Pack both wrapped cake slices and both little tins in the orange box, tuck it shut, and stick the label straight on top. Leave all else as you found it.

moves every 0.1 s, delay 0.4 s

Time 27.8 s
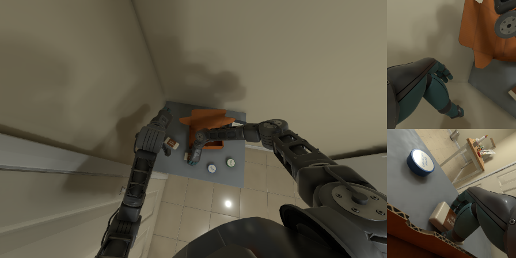C569 R501723285465594504491500400050t516511625i521579626m504573626r487573621e583622292 L465639312453582531445500416073t515497625i521409625m504409625r488408622e442642207 E476568

Rt500504499i500498499m500498499
Rt500510499i500497499m500497499
Rt500512499i500496499m500497499r501499500
Ri500495499
Ri500493499m501496499r500499500
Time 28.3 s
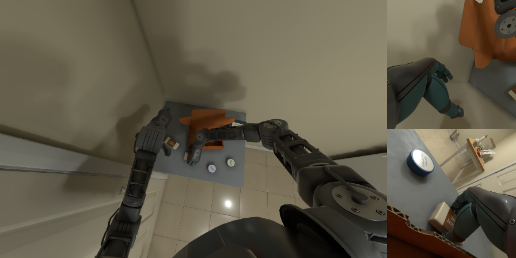C569 R501723285465594504491500400048t515510625i520572626m504574626r487574621e584622292 L465639312453582531445500416073t515497625i521409625m504409625r488408622e442642207 E476568

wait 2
R500486500e507491507 L502515497503501501500e486500490
R502472499500503500500e516483511 L504531494505502501500e480502477
R508465497500511500500 L505544491506503501500
R516465494500518500500 L507550491506503501500
R520471492500523500500 L507554491505502501500
R520476494500526500500 L506553492504501501500
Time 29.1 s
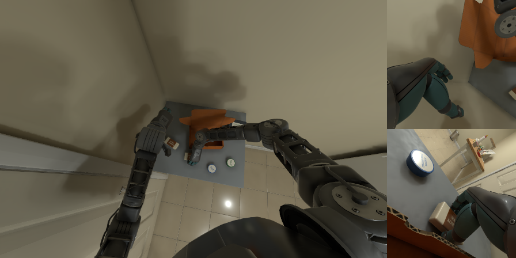C569 R501721285465594504491500400045t515513624i521572625m504573625r487574621e584620293 L465640312453582533445501417073t515497625i521409625m504409625r488408622e440642205 E476568

R522479499500526500500 L506553493
R523479508500526501500e537476493 L505553494500500500500
R523479521500524502500 L505553496498499500500
R524481532500522502500 L506552497496498499500
R524487539500522501500 L506551499494498498500
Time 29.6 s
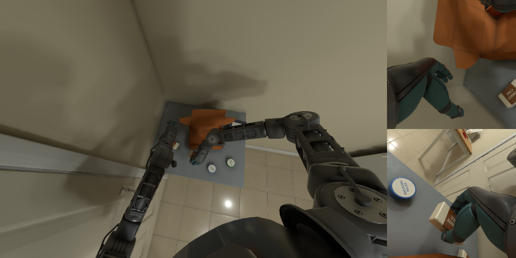C569 R509705283469594515458501409045t515512624i521572625m504573625r487573621e605609294 L468666308452577542442508419073t515497625i521409625m504409625r488408622e438645189 E476568

R522493540500524501500t501510499i500494499m499496499r500499500 L503548502493498498500
R518498537500525500500 L499541504494498498500
R517502532499526500500 L497532504
R514505529499526500500 L496518502
R514508526500526500500e509516481
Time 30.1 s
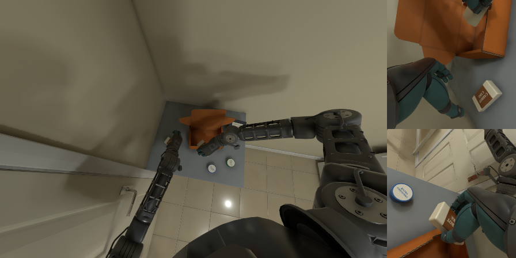C569 R522695296477593527423500436045t515512624i521572625m504573625r487573621e622598289 L471695306453580537444505418073t515497625i521409625m504409625r488408622e445647186 E476568

R512509524500526500500
R512509521499524499500 L500500499499500500500
R508505514500515499500 L500500500
R503501506
hold
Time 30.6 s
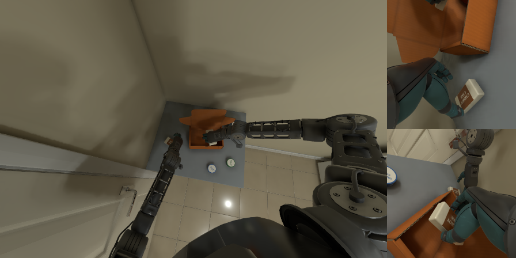C569 R531697314493594534402499483045t516513624i521572625m503572625r487573621e629601281 L470709307453583532445501416073t515497625i521409625m504409625r488408622e448647190 E476568

hold
R500512501 L497508502
R499525503 L495516504
R499533503 L493520504500499500500
R499533503 L493521504
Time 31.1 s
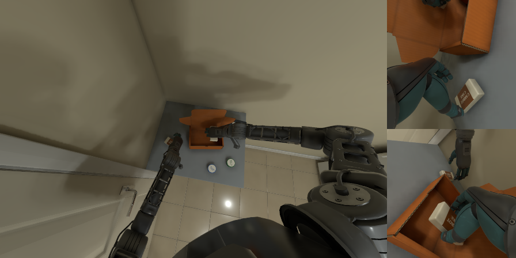C569 R534699319500594535400500500045t516513624i521572625m503572625r487573621e629604278 L470709307453583531445501416073t515497625i521409625m504409625r488408622e448647191 E476568

R500532502 L494519504
R500530501 L494516504
R500524501 L495513503
R500517500 L497510502
R500509500 L499505501
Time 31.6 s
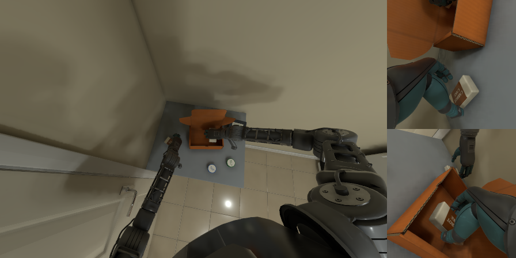C569 R534711321500594535400500500045t516513624i521572625m503572625r487573621e624611278 L468717309453583531446500416073t515497625i521409625m504409625r488408622e449647194 E476568

hold
hold
L500500500
Rt500507499i500496499m501497499 Lt500497500i500505500m500505500r500505500
Rt500502500i500499500m500499500
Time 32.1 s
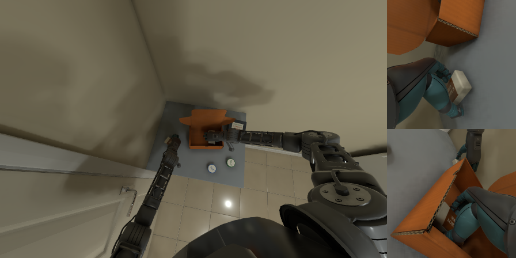C569 R534722321500594535400500500045t516513624i521572625m503572625r487573621e619616278 L466723310453583531446501416073t515497625i521409625m504409625r488408622e451646197 E476568

Rt500499500i500501500m500501500r500501500 Lt500497500i500505500m500505500r500505500
Rt500497500i500503500m499503500r500504500 Lt500497500i500505500m500505500r500505500
Rt500496500i500505500m500505500r500506500 Lt500497500i500505500m500505500r500505500
Rt500494500i500511500m500510500r500510500 Lt500497500i500505500m500505500r500505500
Rt499498500i500508500 Lt500497500i500505500m500505500r500505500
Rt499502500 Lt500497500i500505500m500505500r500505500
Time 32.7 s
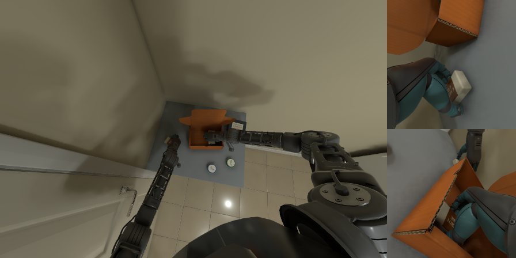C569 R534722321500594535400500500048t516511624i521574626m504573625r487573621e619617278 L466723310453583531446501416064t515494625i521415625m504414625r488414622e451646197 E476568

Lt500496500i500505500m500505500r500505500
Lt500496500i500505500m500505500r500505500
Rm501500500 Lt500496500i500505500m500505500r500505500
Rt500501500 Lt500500499i500501500m500501500r500506500
Lt500495499i500502499
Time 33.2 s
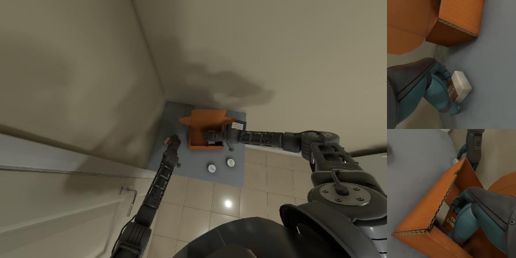C569 R534722321500594535400500500061t515508624i521584626m503584625r487584621e619616278 L466723310453583531446501416052t515489625i521423625m504423625r488422622e451646197 E476568

Lt500490499i500504499m500501499
Lm500502499
Lt500490499i500506499m500504499r500502500
hold
Lm500504499
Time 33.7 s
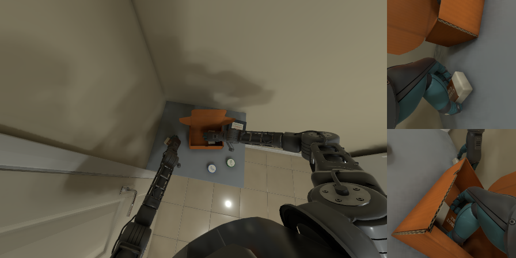C569 R534722321500594535400500500059t515510624i521584626m504584625r487584621e619616278 L466723310453583531446501416047t515487624i521426625m504425625r488430622e451646197 E476568

hold
R500497500 L500498500
R500484500 L500486500
R500470500 L502473501499501500500
R500457498 L511463501498504501500
R502453493500501500500 L519460501497507501500
R510460482503503499500e526480485 L526464501495510502500
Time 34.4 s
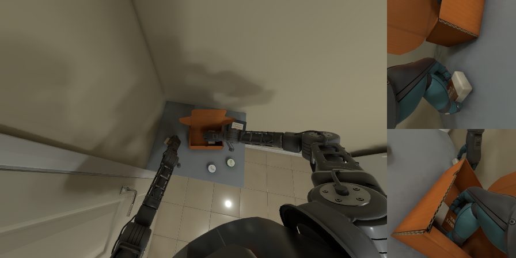C569 R534721321500594535400500500059t515510624i521584626m504584625r487584621e619616278 L466722310453583531446501416045t515486624i521426625m504426625r488431622e451646197 E476568

R517471472507506499500e527483478 L528469501494511502500
R522482467509508499500e525486475 L531472500494512502500
R524490466509509499500e522489474 L530472500495512502500
R525496464509509499500 L530472501495512502500
R528502461508511501500 L534471501494513502500
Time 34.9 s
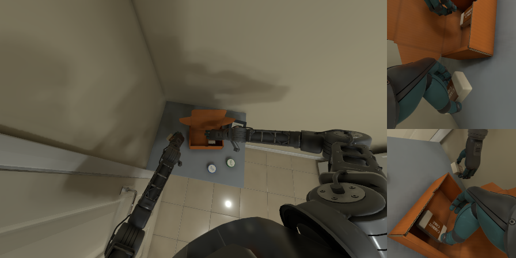C569 R538699314503592539400501505059t515510624i521584626m504584625r487584621e633605272 L476702311455584531435494425045t515486624i521426625m504426625r488431622e444645198 E476568

R531508459507512502500 L538469501495514501500
R530513456505513502500 L539470500496515500500
R525515454504514502500 L541473500498516499500
R516514453502515499500 L543479500501516496500r500502499
R508514455501515496500 L542489501504518493500
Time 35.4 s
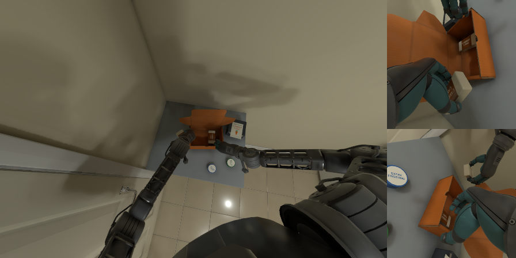C569 R553697295511585551403498524059t515510624i521584626m504584625r487584621e643600257 L494687311460585534419485443045t515486624i521426625m504426625r488431622e444642208 E476568

R503519468500511496500 L533508505506520492500
R503522484500507498500 L520525510507521492500
R502514496 L505536514506519494500
R500505499500501499500 L492539515505515496500
L487535514503511498500
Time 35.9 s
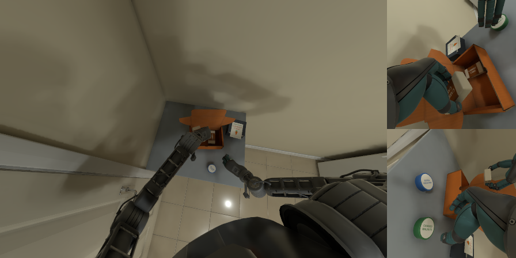C569 R561704274524583550411498546059t515510624i521584626m504584625r487584621e644606243 L515678312477586545405491469045t516486624i521426625m504426625r488431622e447640214 E476568

L488527511502508499500
L494514507
L498505502
hold
hold
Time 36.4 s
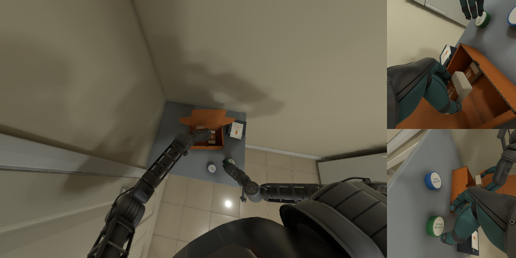C569 R562709271528583549414500550059t515510624i521584626m504584625r487584621e641611237 L516696319498583556400500497045t516486624i521426625m504426625r488431622e444636221 E476568

R502507503t500493500i500507500m500507500r500507500 L499512501500501500500
R505515506500500501500t500490500i500511500m500511500r500511500 L500525502
R505520507t500491500 L500532502
R505521507 L501532502500500499500e516496509
R504520506 L500532501e515493513
R504517506 L499529502e517493513
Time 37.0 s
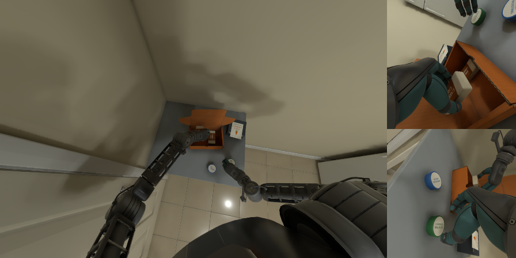C569 R563711272528583549413500550062t515508624i521585626m504585625r487586621e641612237 L515700320500583556400500499045t516486624i521426625m504426625r488431622e445635223 E476568

R503513505 L499524500t499491500e517495510
R502509503 L500517500e515496507
R500505502 L500509500e509498504
hold
hold
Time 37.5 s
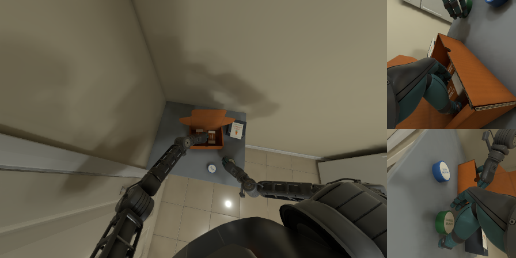C569 R565721276527583549413499550080t515499624i521594626m504594625r487595621e638616236 L515717321501583556400501500045t516486624i521426625m504426625r488431622e453633228 E476568

hold
Rt500505500i500496500m500495500r500494500 Lt499495500i500502500m500501500r500501500
Lt500500499i500501500m500501500r500501500
Rt500505500i500496500m500495500r500495500 Lt500502500i500498500m500498500r500498500
Rt500505500i500496500m500495500r500495500 Lt500504500i500496500m500496500r500495500
Rt500505500i500496500m500495500r500495500 Lt500506500i500490500m500490500r500488500
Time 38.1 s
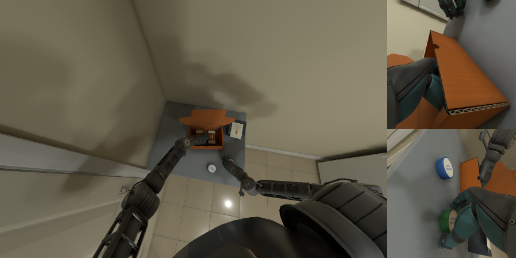C569 R565724276527583549413499550080t515499624i521594626m504594625r487595621e637617235 L515722321501583556400501500045t515487625i521427625m504426625r488431621e458631230 E476568

Rt500505500i500496500m500495500r500495500 Lt500503500i500492500m500492500r500488500
Rt500505500i500496500m500495500r500495500 Lt500499500r500490500
Rt500505500i500496500m500495500r500495500 Lr500495500
Rt500504500i500495500m500495500r500495500
Rt500504500i500496500m500495500r500495500
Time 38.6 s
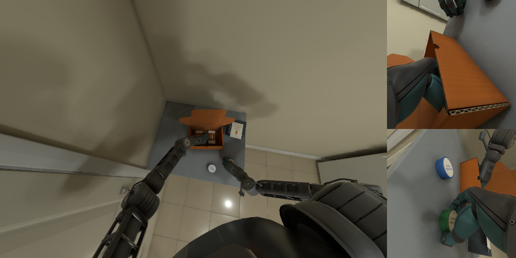C569 R565724276527583549413499550064t515508624i521587626m504585625r487585621e637617235 L515722321501583556400501500058t515492625i521419625m504419625r487423622e457631230 E476568

Rt500499500i500495500m499500500r500495500
Ri500495500m500501500r500495500
Rt500501500i500500499m500499500r500498500
Rt500507500i500499500m500497500
Rt501512499i500497500m500496499
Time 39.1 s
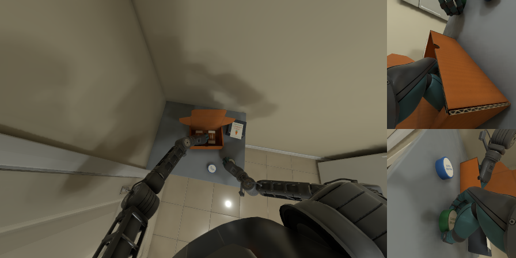C569 R565724276527583549413499550053t515512624i521581626m504580626r487578621e637617235 L515722321501583556400501500059t515491625i521417625m504416625r487416622e457631230 E476568

Rt501513499i500494500m500496499
hold
Rt500512499i500492499m500494499r500499500
hold
hold
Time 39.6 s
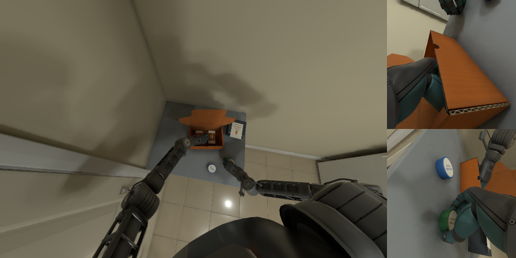C569 R565724276527583549413499550052t515513624i521580626m504580626r487574621e637617235 L515722321501583556400501500059t515491625i521417625m504416625r487416622e457631230 E476568

L499485502e480496503
L500472501500499500500e466493505
L503470499500495501500e469493503
L511474496500491500500e482498498
L514476496500489499500e492505492
R500500500 L513476496500488499500e500514483
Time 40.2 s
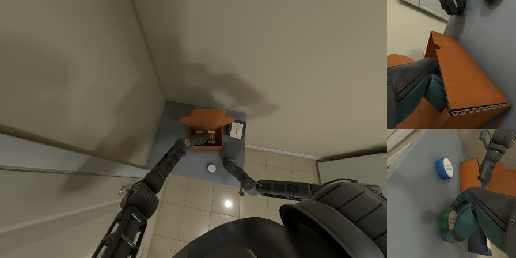C569 R566724276527583549413499550051t515514624i521579625m504579626r487573621e637617236 L515719321501583556400501499059t515491625i521417625m504416625r487416622e454631230 E476568

L516473492502487499500e507522472
L517471488505486499500e514525464
R501492503500498500500 L514471479509489498500e512526455
R502479509499495500500 L511473469513493496500
R504467517497491500500 L503487461513497494500
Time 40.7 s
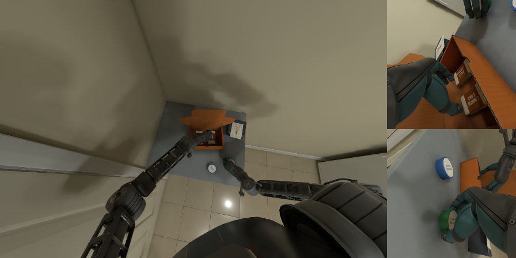C569 R565724277527583549413499550051t515513624i521579625m504579626r487573621e637617235 L520705320492583556401501485059t515491625i521417625m504416625r487416622e446632227 E476568

R505460522496488500500 L495506457509500492500
R502457526496485500500 L488523458505502492500
R498457527496484500500 L486533462502502492500
R488463529497483500500 L486536465499503492500
R477471531499483500500 L486537466497503493500
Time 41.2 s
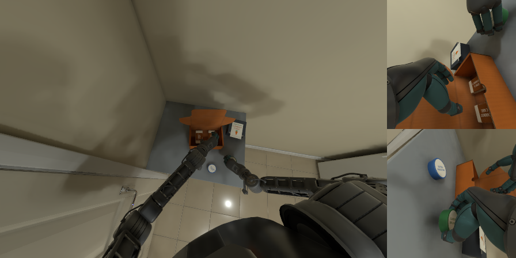C569 R566716280524584549410500544051t515513624i521579625m504579626r487573621e641610242 L526691307488574566406512469059t515491625i521417625m504416625r487416622e449645203 E476568

R466481529500483501500 L489533463496504495500
R460490525501484501500 L498527459495505498500
R456497524503486501500 L509513459494506503500
R455502524504487502500 L521496462494506509500
R460506527504489502500 L530483467494506512500
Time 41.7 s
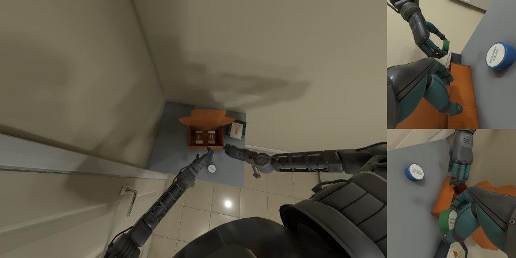C569 R561695294509587549401502515051t515513624i521579625m504579626r487573621e646589261 L519707287501573568407526473059t515491625i521417625m504416625r487416622e440646185 E476568

R467509531503492501500 L534477472494506513500
R482511531503498501500 L528485482495505512500
R500512527502503501500 L521500491496504510500
R508510516501505500500 L512507497498502506500
R505504508 L505504500499501502500
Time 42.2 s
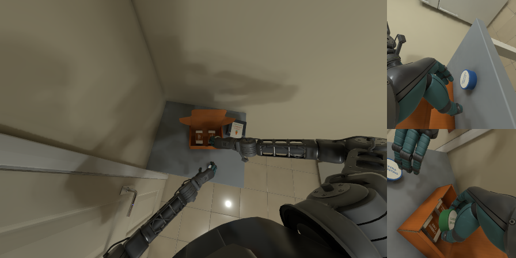C569 R538694308494584554401500490051t515514624i521579625m504579626r487573621e637601268 L527711266501580560403516481059t515491625i521417625m504416625r487416622e438646178 E476568

hold
hold
R501501500 L500502501t500501500i500498500m500498500r500498500
R500512503 L499511504t500510500i500489500m500489500r500489500
R499525505 L498520508r500490500
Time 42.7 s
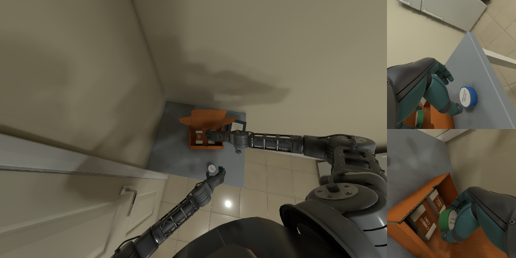C569 R535699319495582556400499491051t515514624i521579625m504579626r487573621e632607271 L536709261493583556401501486059t515491625i521417625m504416625r487416622e445647180 E476568

R499532505 L497524510m500493500
R500533502 L498524510
R501527501500499500500 L499520508
R501519500 L499515506
R500510500 L499508503
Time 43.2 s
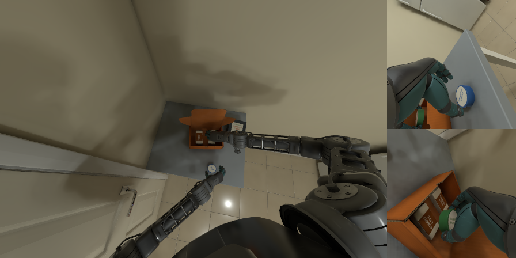C569 R535704321495582556400499492051t515514624i521579625m504579626r487573621e630611270 L535713262493583556401501486076t515498625i521407625m504407625r487407622e446647182 E476568

L500502501
hold
hold
Rt501506500i499496500m500497500 Lt500496500i500506500m500505500r500505500
Rt500501500i500499500m500499500
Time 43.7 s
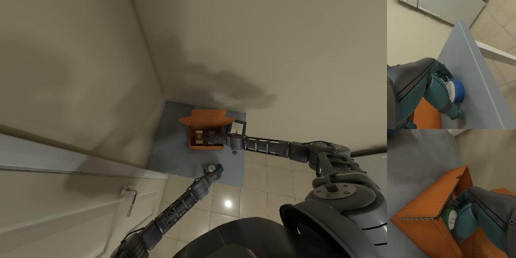C569 R535716321494582556400499491051t515514624i521579625m504579626r487573621e625619268 L535723266493583556401501486080t515501625i521406625m504406625r487405622e449648186 E476568

Rt500498500i500502500m500502500r500502500 Li500506500m500505500r500505500
Rt500496500i500504500m500505500r500505500 Lt500497500i500506500m500505500r500505500
Rt500493500i500508500m500509500r500514500 Lt500497500i500506500m500505500r500505500
Ri500506500m500506500 Lt500497500i500506500m500505500r500505500
Rt500497500 Lt500497500i500505500m500505500r500505500
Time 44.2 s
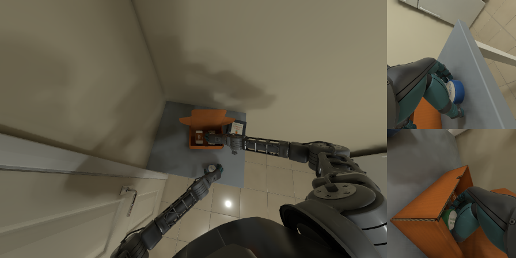C569 R535716321494582556400499491052t515512625i521580626m504579626r487573621e625619268 L535723266493583556401501486072t515497625i521411625m504410625r487410622e449648186 E476568

Lt500496500i500505500m500505500r500505500
Rt500501500 Li500505500m500505500r500505500
Lt500496500i500505500m500505500r500505500
Lt500496500i500505500m500505500r500505500
Lt500501500i500499500m500505500r500505500
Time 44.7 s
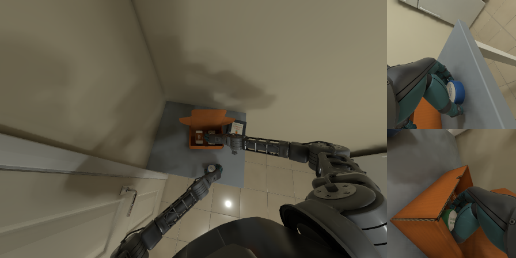C569 R535716321494582556400499491067t515505625i521587625m504587626r487587621e625619268 L535723266493583556401501486058t515492625i521421625m504419625r488418622e449648186 E476568

Lt500499500i500501500m500501500r500505500
Lt500493500i500503500
Lt500487499i500506499m500501499
Lt500487499i500506499m500503499
Lt500487499i499508499m500505499r500502500
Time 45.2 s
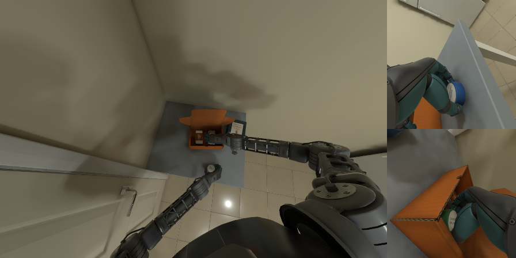C569 R535716321494582556400499491066t515506625i521587625m504587626r487587621e625619268 L535723266493583556401501486054t515492625i521423625m504424626r488426622e449648186 E476568

Li499509499m500506499
hold
Lt501488499
hold
R500493500
R500480500
R501468500 L500492501
R502460497500501501500 L500477503
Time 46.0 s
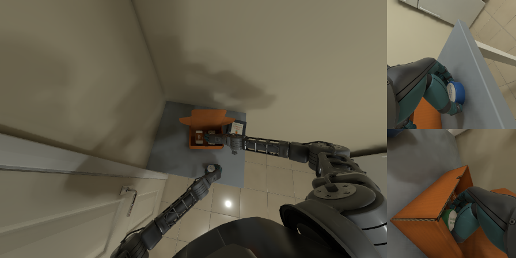C569 R535716321494582556400499491066t515506625i521587625m504587626r487587621e625619268 L535723266493583556401501486051t515490625i521424625m504424625r488430622e449648186 E476568

R507463496500502504500 L497472509500500499500
R515475497500504508500e520485484 L494480518499500499500
R520485499501505510500 L491489524498499498500
R522488500501505511500 L492490526
R524490499500506512500 L492486524500497498500
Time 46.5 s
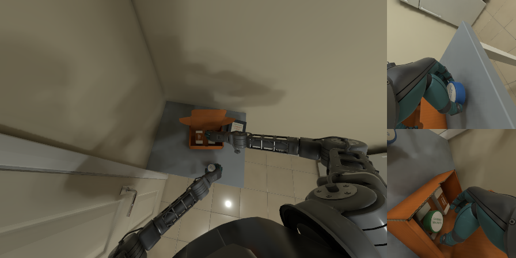C569 R536702320494582556400498492066t515506625i521587625m504587626r487588621e630611270 L535716267493583556401501486051t516490625i521424625m504424625r488430622e447647186 E476568

R528492499500506513500 L494480524500495499500
R532494498500506513500 L494477524500494499500
R537495498499507515500 L494472527501493500500
R544495497499509518500 L493466531502491501500t499487499
R548496496498509520500 L490469538502491501500
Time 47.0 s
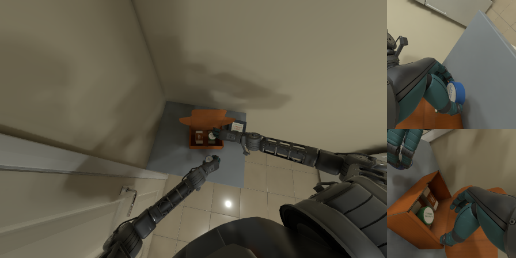C569 R547694320483580557402478501066t515506625i521587625m504587626r487588621e640608254 L530709279494584554402504483051t516490625i521424625m504424625r488430622e442645195 E476568

R547497497497508519500e491508465 L483481545501492501500
R540498499498507517500e492507477 L479494549500495502500
R533500498498506514500e494505487 L478505547500497502500
R522500499498504509500e497503494 L480511541500499502500
R509500501 L483512534
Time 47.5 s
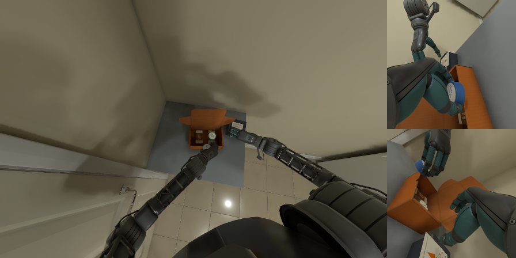C569 R568691318466574558415450515066t515506625i521587625m504587626r487588621e640613227 L525694296486583554405504469051t515490625i521424625m504424626r488430622e445644201 E476568

L489508522
L495503509
hold
hold
L500502500
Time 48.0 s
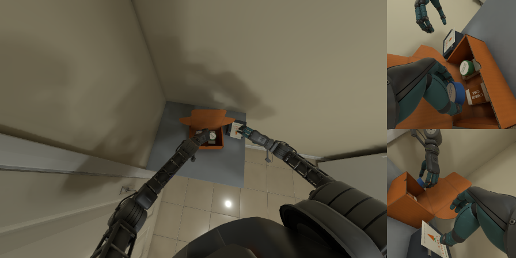C569 R580690318458569559426436522066t515506625i521587625m504587626r487588621e638615221 L515698318481583553406501466051t514490625i521424625m504424626r488430622e446638217 E476568

L501514502
L501526505
L500532505
L500532503
L500527500t501487499e507494511
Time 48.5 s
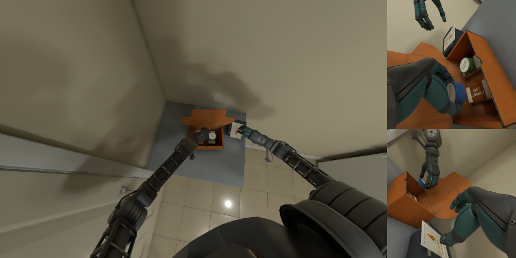C569 R580690318458569559426436522066t515506625i521587625m504587626r487588621e638615221 L514699319482583553406501466051t514490625i521424625m504424626r488430622e446638218 E476568

L500519500e502493512
L499509501
hold
hold
R500500500
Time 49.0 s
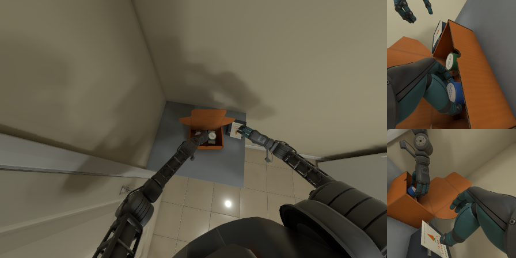C569 R580690318458569559426437522066t515506625i521587625m504587626r487588621e638615221 L514714321482583553406501466051t515490625i521424625m504424626r488430622e452636223 E476568

L500500500t501490499i500506499m500504499
Lt500497500i500502500m500501500
L500500500t500501500i500499500m500499500r500499500
Lt500503500i500497500m500497500r500496500
Lt500505500i500495500m500495500r500494500
Lt500507500i500489500m500490500r500484500
Lt500502500i500491500
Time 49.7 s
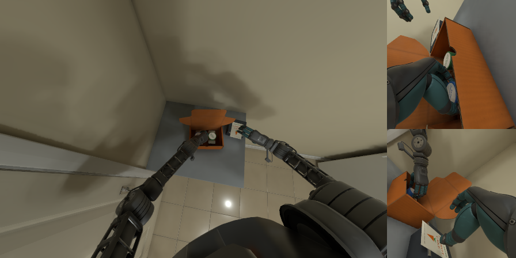C569 R580690318458569559426437522066t515506625i521587625m504587626r487588621e638615221 L514716321482583553406501466052t515491624i521424626m504423626r488430622e452635224 E476568

Lt500498500i500495500
hold
Lr500499500
hold
hold
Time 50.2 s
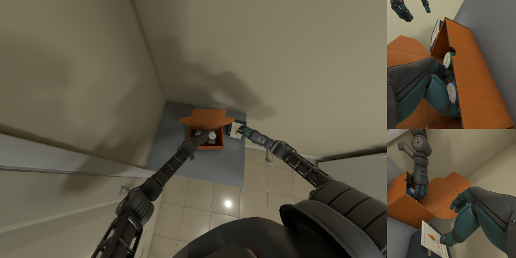C569 R580690318458569559426437522066t515506625i521587625m504587626r487588621e638615221 L514716321482583553406501466068t515496625i521413626m503413626r488413622e452635224 E476568

Rt500511500i500488500m500488500r500488500 L500485500
L502469500499500499500
Rt500510500i500489500m500487500r500488500 L508460496500501497500
Rt500510500i500494500r500495500 L517462491501503495500
Ri500494500m500494500r500495500 L532476488501505490500
Rt500504500r500496500 L545491488502507485500
Rt500502499m500497499 L551497488504508482500
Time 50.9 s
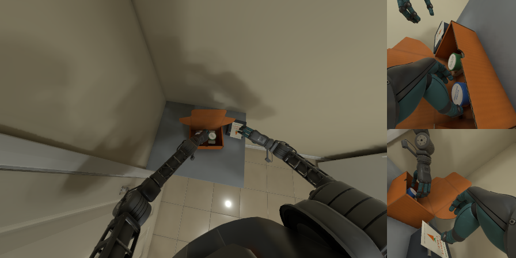C569 R580690318458569559426437522049t515514625i521578626m504578626r487578622e638615221 L515709321482583553406501466066t515494625i521412626m503412626r487412622e449635223 E476568

Rm500499500 L549493489505507480500
Rt500501500 L538479491507504478500
Rm500501500 L527464492509501476500
L513455492510498477500
R497500500500501500500 L503449495510496479500
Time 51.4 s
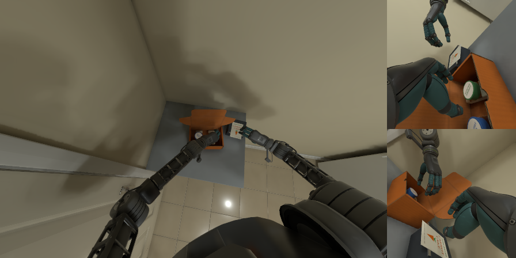C569 R580690318458569559426437522031t515524625i521570626m504569626r487570621e638615221 L534698315505582557406522476066t515494625i521412626m503412626r487412622e448635223 E476568

R484499503500506500500 L495447497509494481500
R469499504499510501500 L491447499509493483500
R458499496499513505500 L488449500509492483500
R456500488499513510500 L487449503508491483500
R461504484500509518500 L486450507507491483500
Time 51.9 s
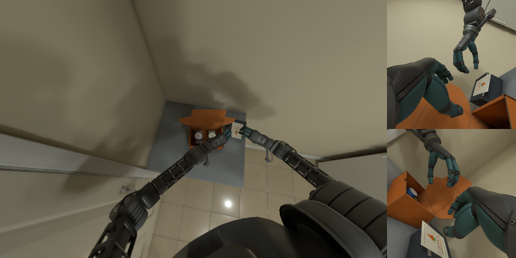C569 R580690318458569559426437523030t515524625i521570626m504570625r487570621e638615220 L547678312535563569423561483066t515494625i521412626m503412626r487412622e446638218 E476568

R469508486501504524500 L486451513507490482500e511505490
R472511495501502526500 L486456522507488480500
R473511503500502523500 L486464531505488479500
R483506505500501513500 L488478541502489480500e525495521
R494502502500500504500 L491491546499490482500e520488534
